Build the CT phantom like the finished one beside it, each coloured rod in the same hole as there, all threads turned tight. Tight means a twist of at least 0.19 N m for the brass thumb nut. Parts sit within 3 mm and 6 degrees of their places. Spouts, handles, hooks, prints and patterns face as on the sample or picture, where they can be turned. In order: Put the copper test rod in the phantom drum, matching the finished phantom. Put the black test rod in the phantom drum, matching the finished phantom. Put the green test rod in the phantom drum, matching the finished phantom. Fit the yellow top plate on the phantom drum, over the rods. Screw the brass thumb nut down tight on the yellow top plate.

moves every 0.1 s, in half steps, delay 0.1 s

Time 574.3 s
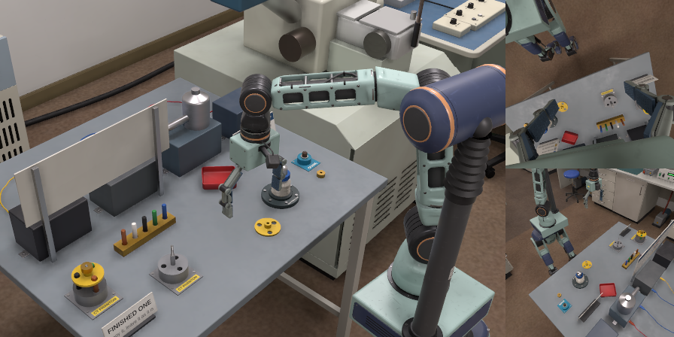C536 R506739544500600500426500432138e594663537

hold
B503502500
B511508500
B522517500
B532524500
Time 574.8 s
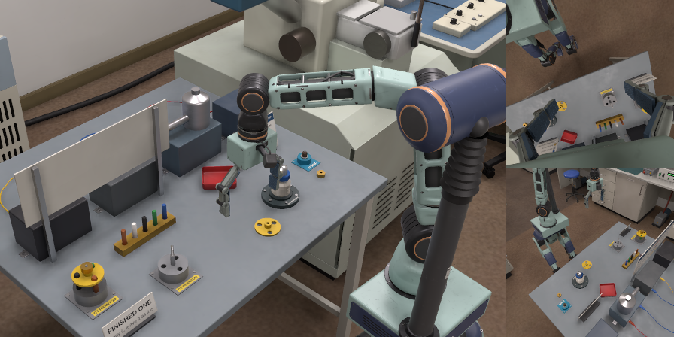C536 R501738545499600500426499432138e589663538

B539529500
B542530500
B541530500
B536527500
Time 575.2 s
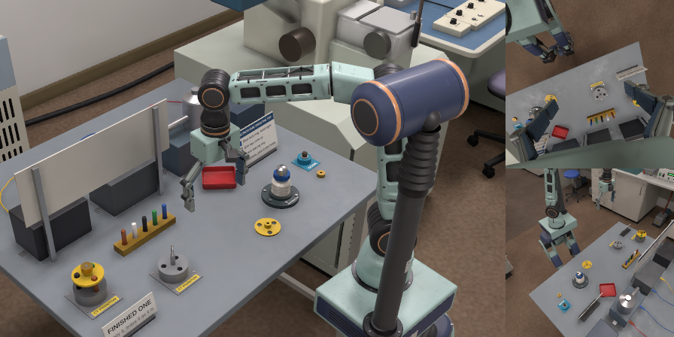C536 R480739549500600500426500432138e568663542

B528521499
B518513499
B508505500
hold
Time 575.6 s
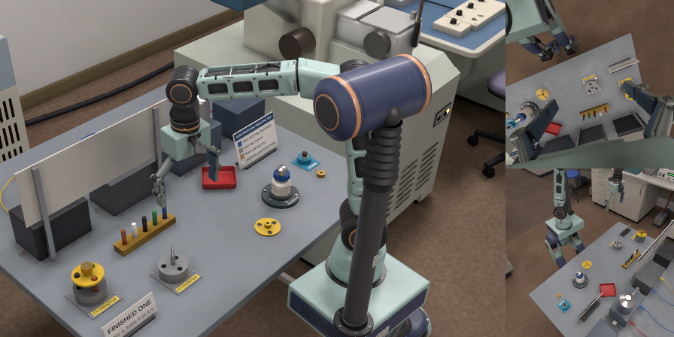C536 R468739552500600500426500433138e557663545

hold
hold
hold
hold
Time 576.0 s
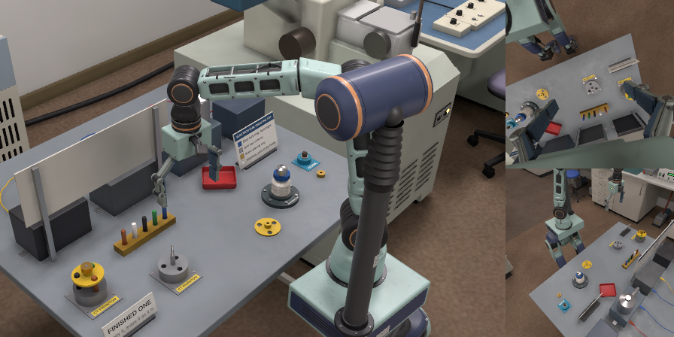C536 R469739551500600500426500433138e557663544

hold
R500500500500500500460
R500500500500500500460
R500500500500500500460
R500500500500500500460
R500500500500500500460
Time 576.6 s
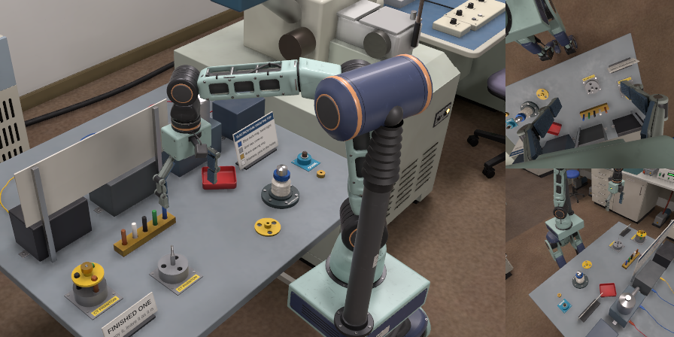C536 R469739551500600500426500433115e557663544

R500500500500500500460
R500500500500500500460
R500500500500500500460
R500500500500500500462
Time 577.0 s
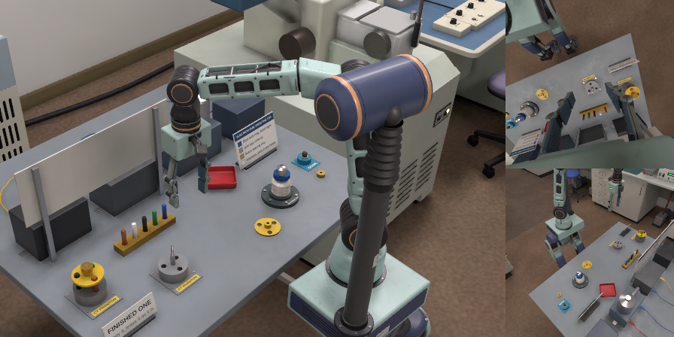C536 R469739551500600500426500433057e557663544

hold
hold
hold
hold
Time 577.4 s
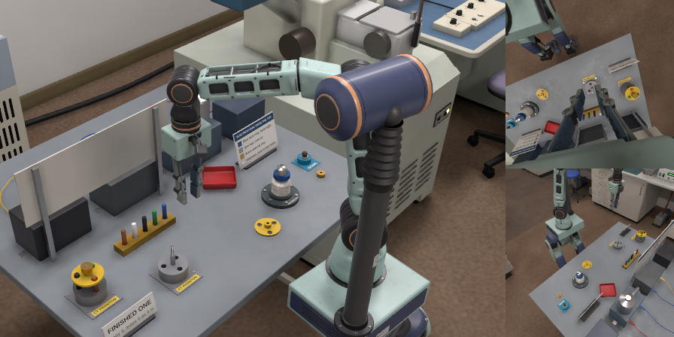C536 R469739551500600500426500433026e557663544

hold
R491508508500498500500
R480518517500496500500
R465534531500494500500
R450546545500490500500
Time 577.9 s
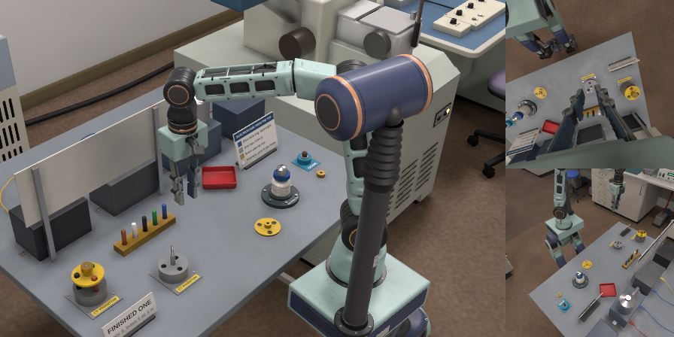C536 R465742555500600500428500430027e552664545

R438556554500484500500
R433560558500482500500
R433562558500480500500
R430562559501480503500
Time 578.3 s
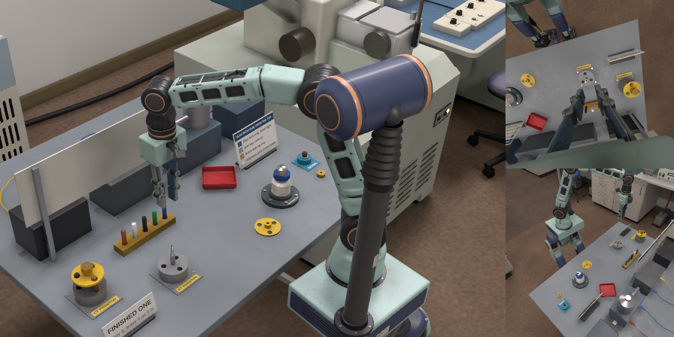C536 R451755567501600499438500422027e535670550

R431562557501478503500
R433562558501478503500
R433562558501478503500
R432562560501478503500
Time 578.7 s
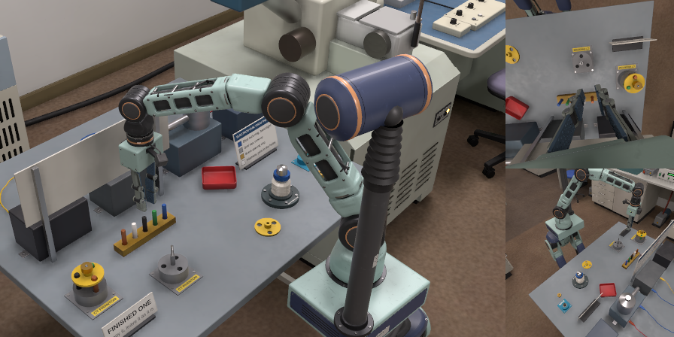C536 R436769579500600500451500413026e519680557

R430562559501478503500
R433562556501480503500
R442568548499482502500
R454572538499486502500
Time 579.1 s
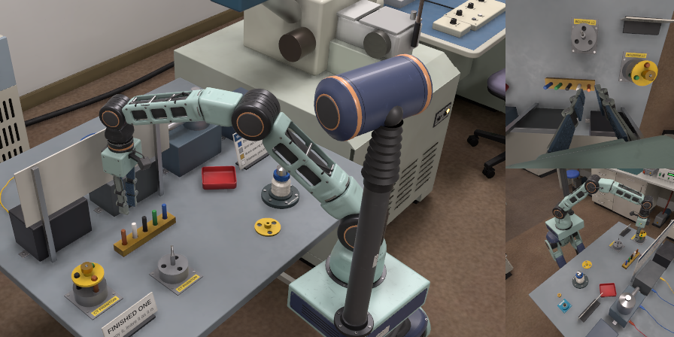C536 R422783591500600499465499407027e505696565

R469566524501488503500
R484556511501492503500
R494538504501496503500
R497524501502498501500
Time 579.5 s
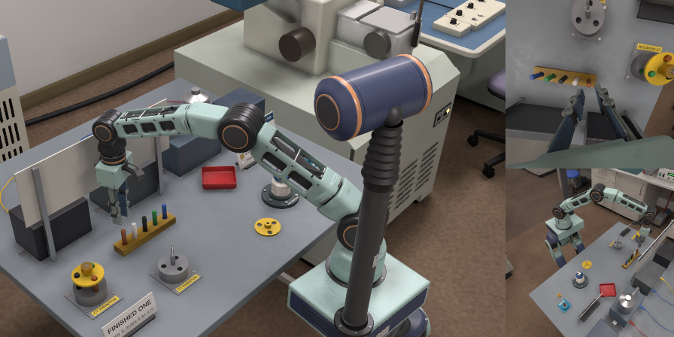C536 R418795594500600499470499404026e499704568

hold
R498502499
hold
hold
R502510501
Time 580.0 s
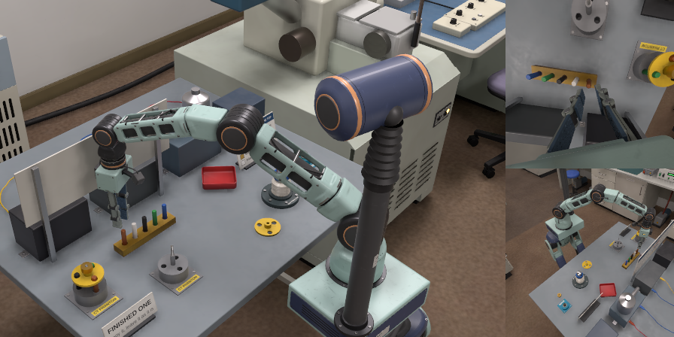C536 R418796594500600500471500404027e499705568

R504520501
R506534502
R504542501
R502542501
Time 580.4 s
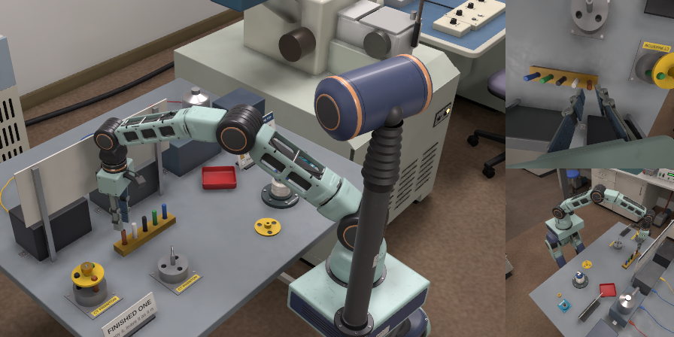C536 R419802595500600500471500404027e498706569

R499538502
R500528500
R500518500
hold
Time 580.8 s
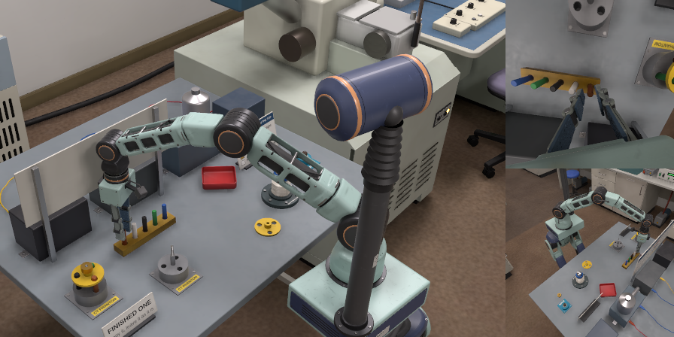C536 R418809595500600500471500404026e497709569

hold
R500500500500500500474
hold
hold
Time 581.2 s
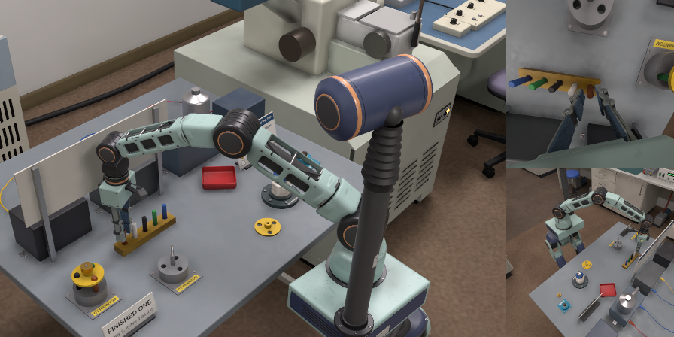C536 R419810595500600500471500404023e497709569

hold
hold
hold
hold
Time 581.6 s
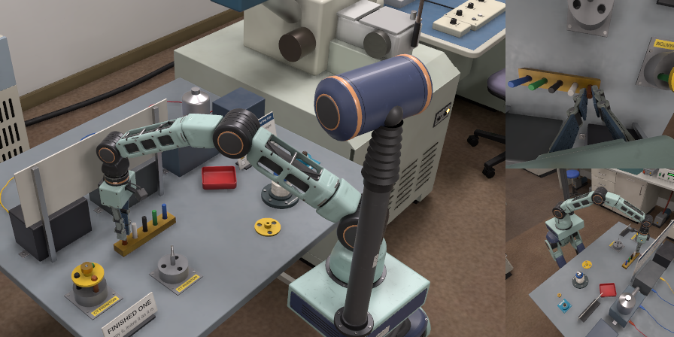C536 R419810595500600500471500404012e497709569

hold
R500486500
R500470500
R500444500
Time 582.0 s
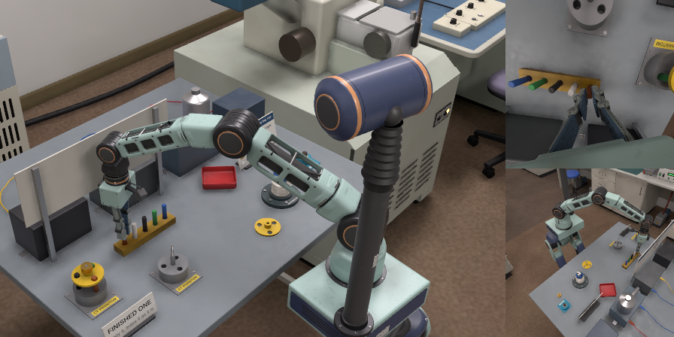C536 R418808595500600500471500404012e498707569

R503422497
R514406490
R530406480498500499500
R551420466
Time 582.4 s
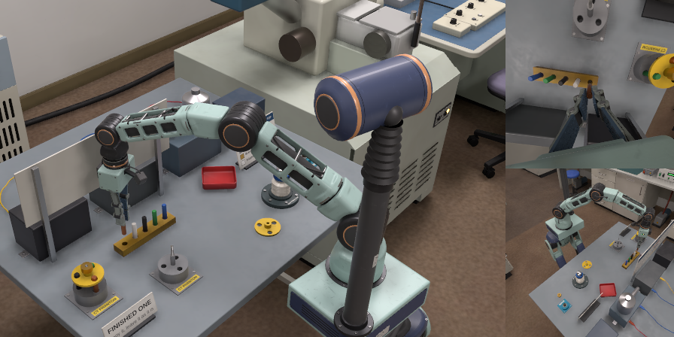C536 R420791594499600500471500404012e504698567

R567440457
R579464446
R586484442
R589496441
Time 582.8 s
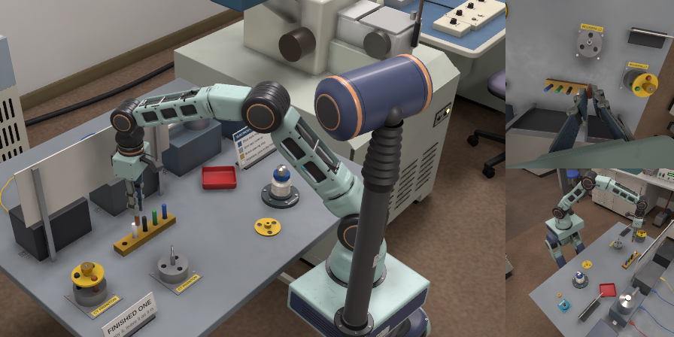C536 R436780584499600500471499404012e519681560

R586500442
R581510444
R571522451
R552544462
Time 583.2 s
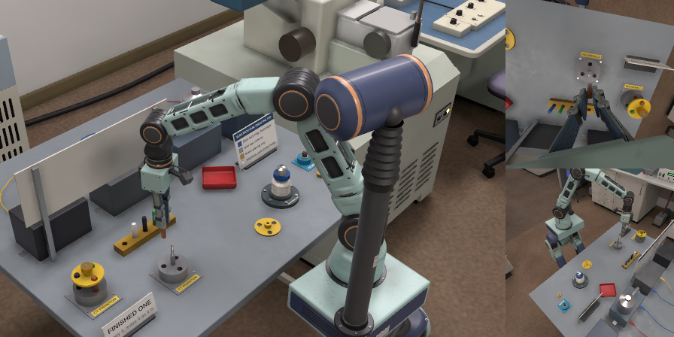C536 R454781572499600500471500404012e533672554

R533562477
R513564492
R503556499
R500536500
